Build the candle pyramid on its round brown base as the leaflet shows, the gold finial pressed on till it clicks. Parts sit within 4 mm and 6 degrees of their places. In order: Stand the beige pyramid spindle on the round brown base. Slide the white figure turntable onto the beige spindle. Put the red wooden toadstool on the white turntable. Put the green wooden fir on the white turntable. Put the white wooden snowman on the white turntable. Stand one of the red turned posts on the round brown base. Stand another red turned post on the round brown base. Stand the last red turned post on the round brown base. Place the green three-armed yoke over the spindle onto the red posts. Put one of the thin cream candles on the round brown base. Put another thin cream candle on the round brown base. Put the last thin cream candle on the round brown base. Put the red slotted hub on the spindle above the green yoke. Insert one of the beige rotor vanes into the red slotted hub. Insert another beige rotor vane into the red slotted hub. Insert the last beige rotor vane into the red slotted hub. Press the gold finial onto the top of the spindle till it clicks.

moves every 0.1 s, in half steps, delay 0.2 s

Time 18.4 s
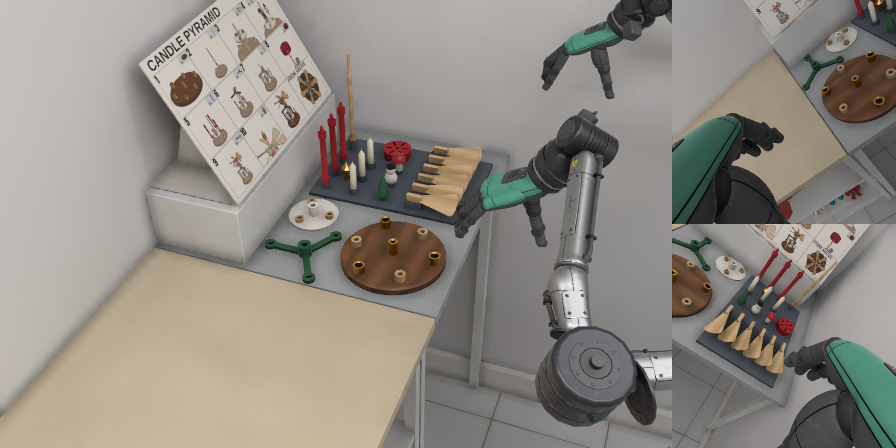C538 R603694597500600499410501544096t515488623i521606624m504606625r487607622l472604602e690700586 L551697498500600501591500457096t515512623i521394624m504394625r487393622l472396602e558679407

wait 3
Re504496496 L500502500e502494496
Re506494494 Le504490494
R500500500e509490493 Le506488494
Re509490493 Le507488492
Re511488493 Le507484492
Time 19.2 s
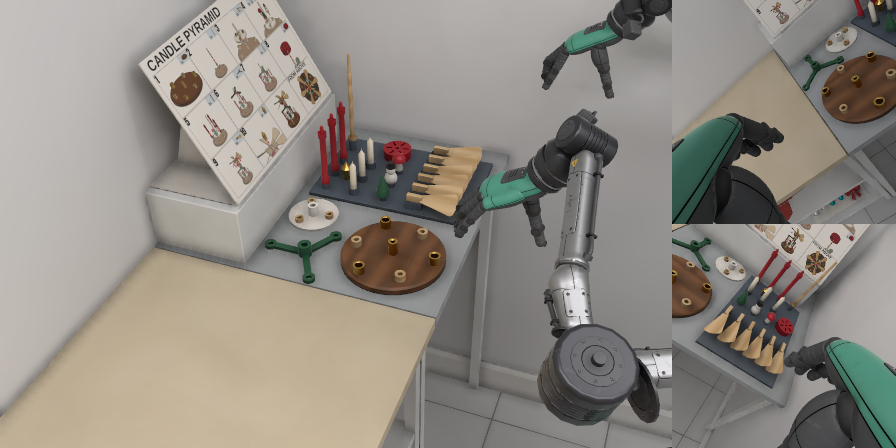C538 R603695597500600499410501543096t515488623i521606624m504606625r487607622l472604602e691698585 L551697498500600501591500458096t515512623i521394624m504394625r487393622l472396602e559677406

Re511488491 Le509482493
Re511486489 Le509480491
R500500498e513482487 Le511476491
R500502498e515480487 L502502498e511476491
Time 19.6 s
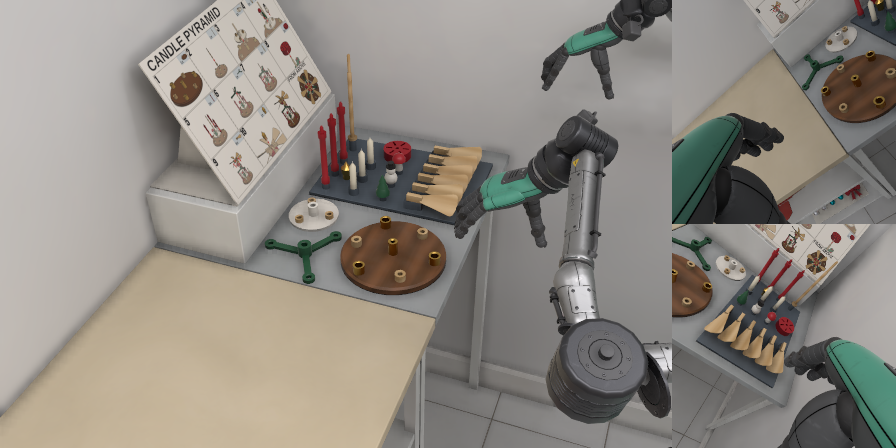C538 R603694597500600499410501544096t515488623i521606624m504606625r487607622l472604602e693695583 L551697498500600501590500457096t515512623i521394624m504394625r487393622l472396602e561673405

Re515478487 Le511474489
Re513480487 Le511474491
R500500500e513480487 L500502500e511474493
Re513478487 Le511476493
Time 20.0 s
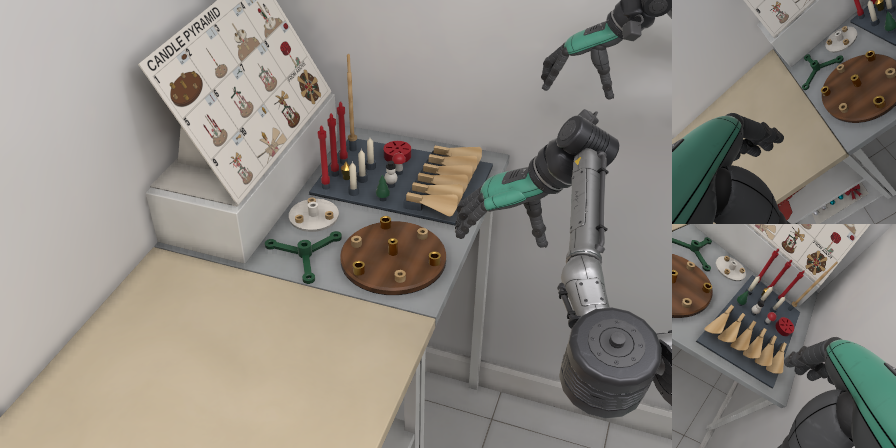C538 R603695597501600499410501544096t515488623i521606624m504606625r487607622l472604602e696691580 L551697498500600501591500458096t515512623i521394624m504394625r487393622l472396602e563667403

Re513476487 Le511474493
R500498500e513476487 Le509472493
Re511476487 Le508474495
Re511476487 Le508476495
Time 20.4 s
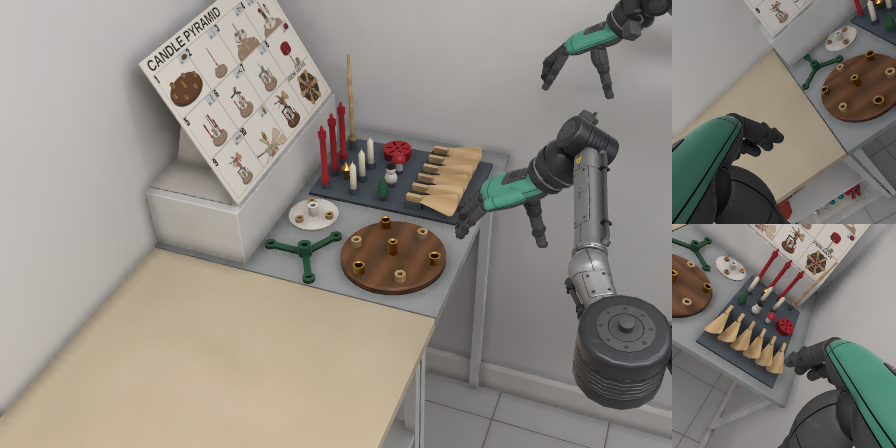C538 R603695597501600500410501544096t515488623i521606624m504606625r487607622l472604602e699686577 L551697498500600501591500457096t515512623i521394624m504394625r487393622l472396602e565661402

R498500500e511474487 L500498500e508474495
Re511474487 Le508472495
Re511474487 Le508472497
R500498500500500502500e511474487 Le506472496
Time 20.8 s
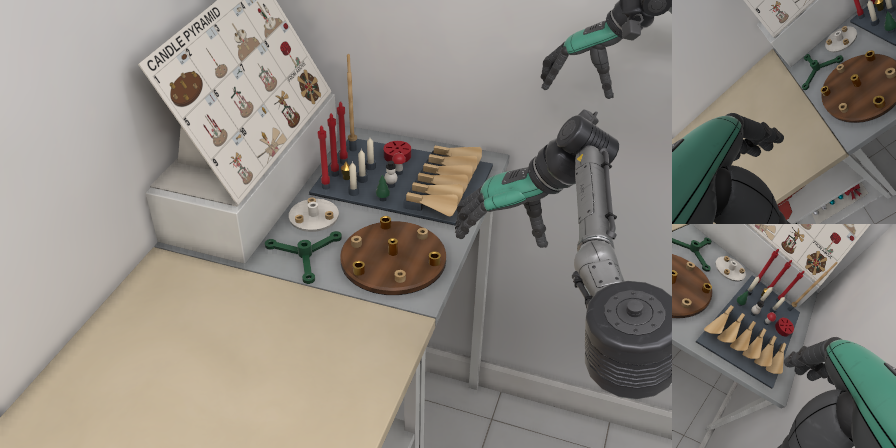C538 R603695597501600500410501544096t515488623i521606624m504606625r487607622l472604602e701680574 L551697498500600501591500458096t515512623i521394624m504394625r487393622l472396602e567656401

Re511474487 L502500498e506474496
Re509472489 Le506474496
Re507476490 Le506478498
Re505482492 Le504484500
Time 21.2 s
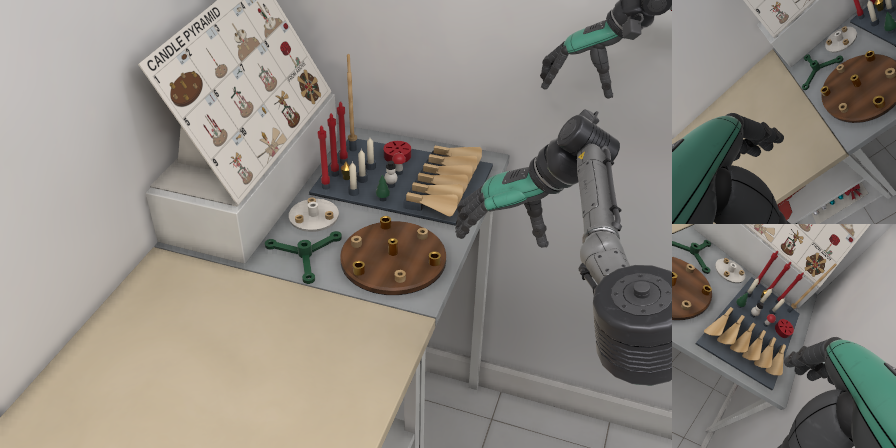C538 R603694597500600499410500544096t515488623i521606624m504606625r487607622l472604602e703674572 L551697497500600501591500458096t515512623i521394624m504394625r487393622l472396602e568650400

R500500498e502486494 L502500500e502488500
Re502490496 L500498500e502490500
Le502492500
hold
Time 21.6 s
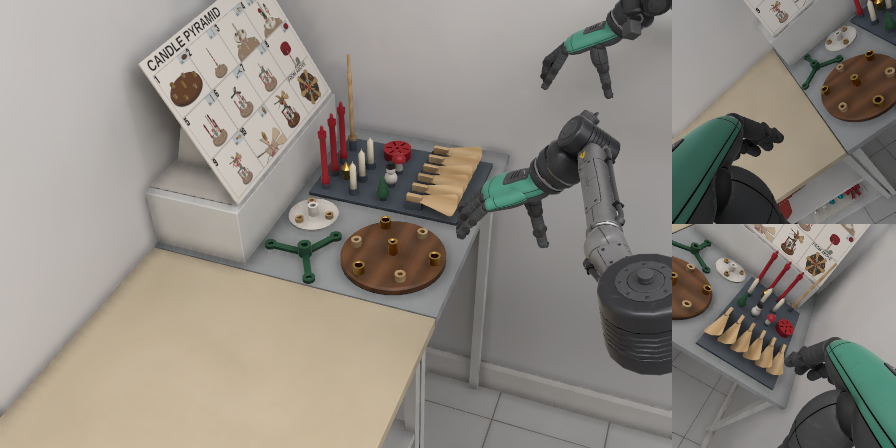C538 R603695597500600500410500544096t515488623i521606624m504606625r487607622l472604602e704671570 L551697498500600501591500458096t515512623i521394624m504394625r487393622l472396602e569647400

hold
hold
hold
hold
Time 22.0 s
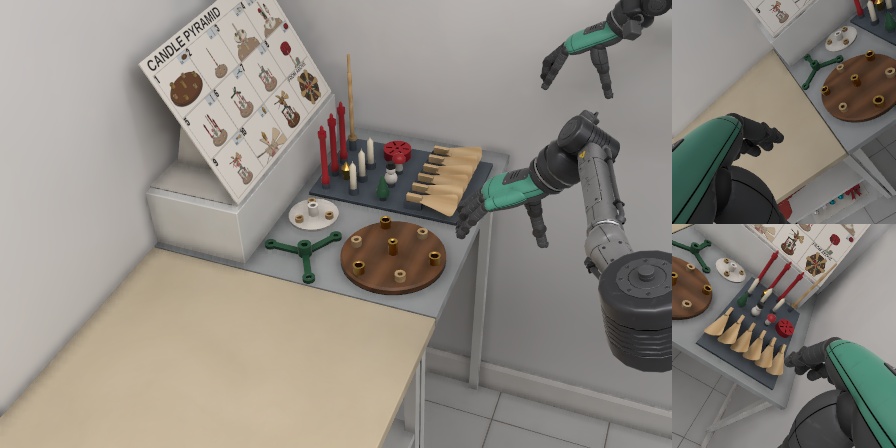C538 R603695597500600500410500544096t515488623i521606624m504606625r487607622l472604602e704670570 L551698498500600501591500458096t515512623i521394624m504394625r487393622l472396602e569646400

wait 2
B504500501
B509500501
B514500502
B519500503
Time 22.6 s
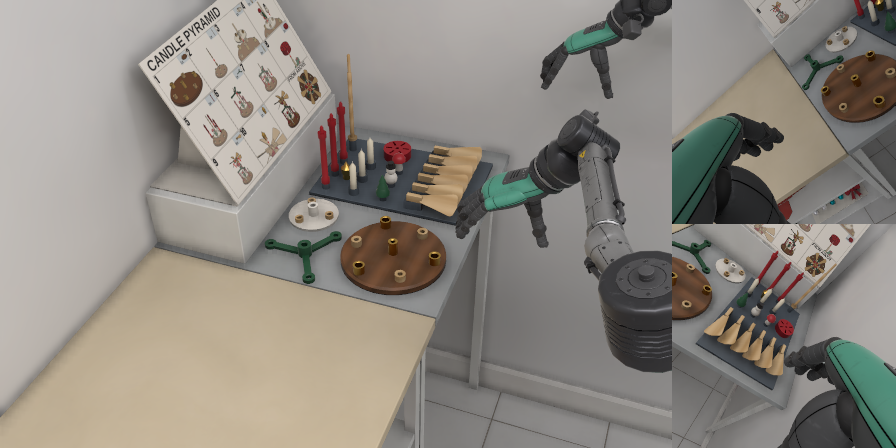C538 R602694598500600500410500543096t515488623i521606624m504606625r487607622l472604602e702670571 L550697498499600501591501458096t515512623i521394624m504394625r487393622l472396602e567646401

B523500504
B527500504
B531500505
B535499505
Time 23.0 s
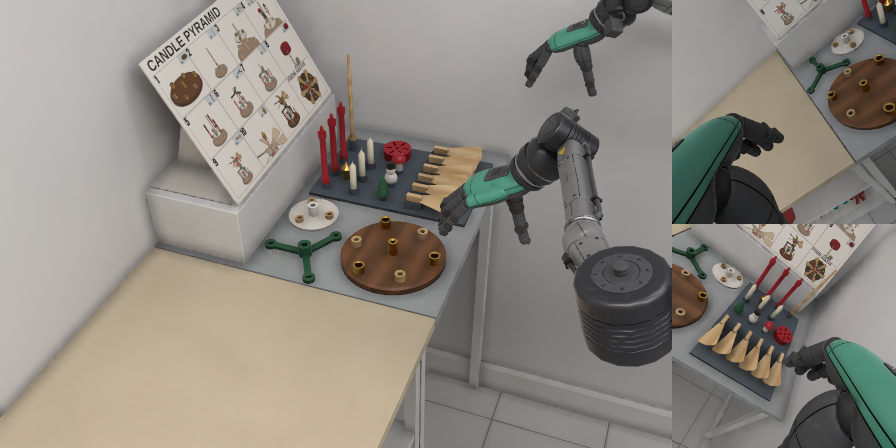C538 R593695601500600500410500543096t515488623i521606624m504606625r487607622l472604602e692670575 L542697500500600501591501459096t515512623i521394624m504394625r487393622l472396602e559646404

B537499506
B539500506
B541500506
B542500506
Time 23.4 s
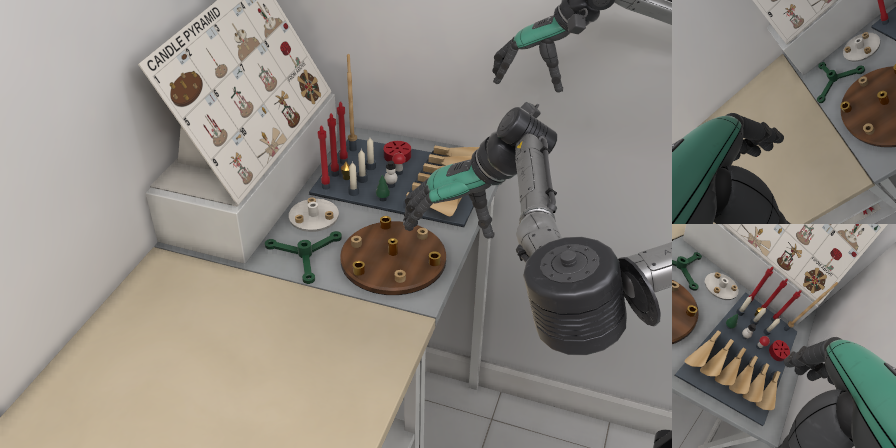C538 R577695606500600500409500541096t515488623i521606624m504606625r487607622l472604602e676670583 L527697505500600501592501460096t515512623i521394624m504394625r487393622l472396602e546646409

B541500507
B541500507
B540500506
B538500506
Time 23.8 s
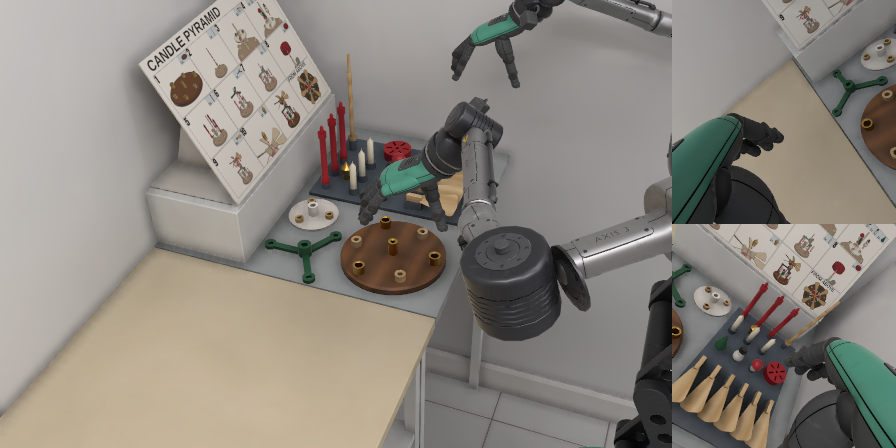C538 R557695612500600500408500539096t515488623i521606624m504606625r487607622l472604602e657670591 L510697510500600501593500462096t515512623i521394624m504394625r487393622l472396602e530646414

B536500506
B533500505
B529499504
B525499504
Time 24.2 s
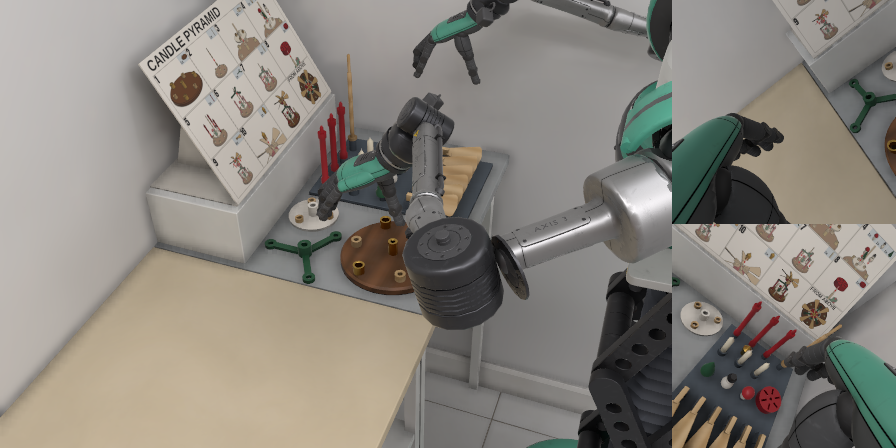C538 R539695617500600500407500538096t515488623i521606624m504606625r487607622l472604602e641670597 L494697515500600501593500464096t515512623i521394624m504394625r487393622l472396602e517646419

B521500503
B516500502
B511500502
B506500501
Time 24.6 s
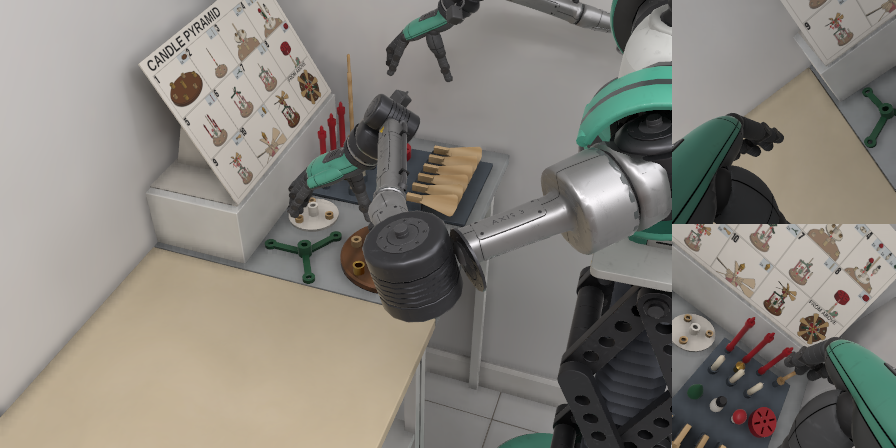C538 R529695621500600500407500537096t515488623i521606624m504606625r487607622l472604602e631670601 L484697517500600500594500465096t515512623i521394624m504394625r487393622l472396602e509646422

hold
hold
hold
hold
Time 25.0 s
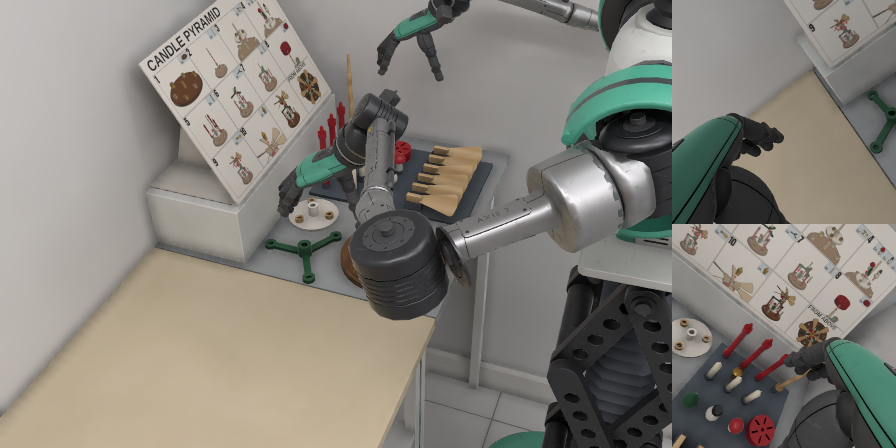C538 R526694621500600500407500537096t515488623i521606624m504606625r487607622l472604602e629670602 L482697518500600501594500465096t515512623i521394624m504394625r487393622l472396602e507646422

hold
hold
Ri499500500m500493500r500499500
Ri497500500m500467494r500480501l501492504
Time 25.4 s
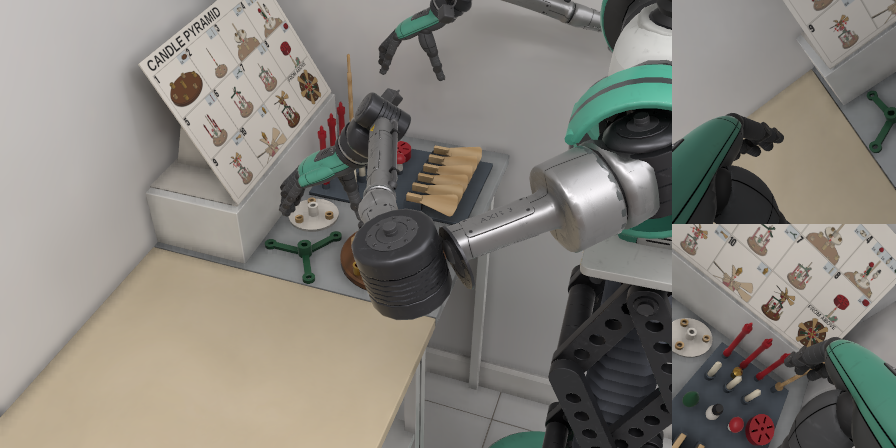C538 R526695621500600500407500537096t515488623i521606624m504606625r487607622l472604602e629670602 L482697518500600501594500465096t515512623i521394624m504394625r487393622l472396602e508646422

Ri495500500m501444473r501448487l503463506
Ri495500500m502449457r502437457l507439486
Rm501472460r502457447l506446460
Rm501492478r502485460l505472455
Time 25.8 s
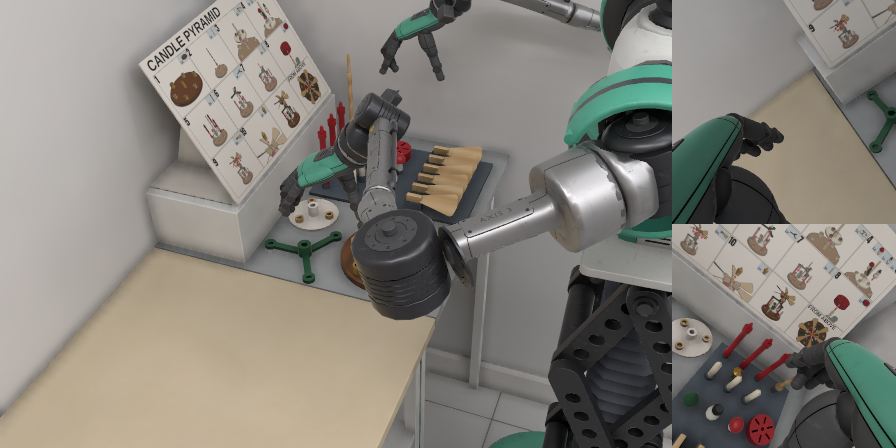C538 R527694621500600500407500537080t515488623i517605624m505560610r488568617l473580609e629670602 L483697518500600501594501465096t515512623i521394624m504394625r487393622l472396602e508646422

Rm501498493r501499486l501496473
Rm500499495r500500498l500500491
Rr500500498
Rr500501497l500500498
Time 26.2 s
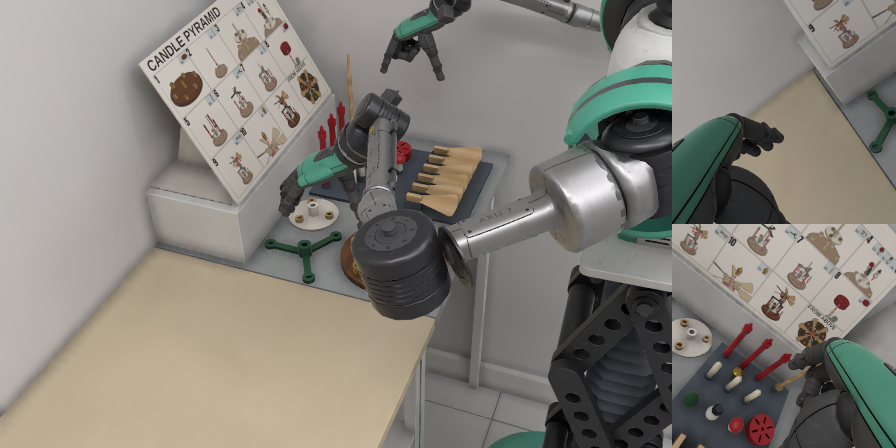C538 R526695621500600500407500537072t515488623i515605624m506544579r490540569l479539564e629670602 L482697518500600501594500465096t515512623i521394624m504394625r487393622l472396602e508646422

Rr500500498
Rt500501500i500496501r500500499l500501497
R500492502t500506502i500488502r500500499 L499500492
R498482504500502500500t500511501i500483501 L497502480
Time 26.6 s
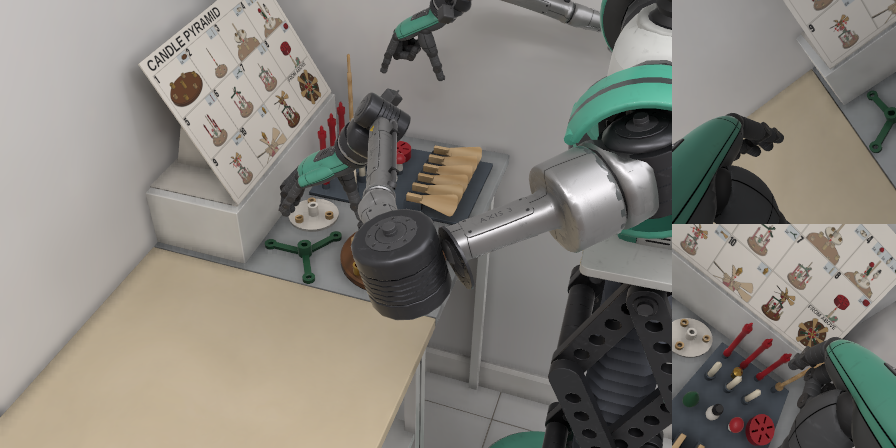C538 R526694621500600500407500537072t515488623i515605624m506543575r490540567l479539562e629670602 L482697518500600501594500465096t515512623i521394624m504394625r487393622l472396602e508646422

R493488516496510504500t500515501i500486501 L495506456
R486504533489520507500i500489500 L491510429
R474526556483534511500t500510500i500488500 L486514407
R463542578479548515500t500512500i500489500 L483514393
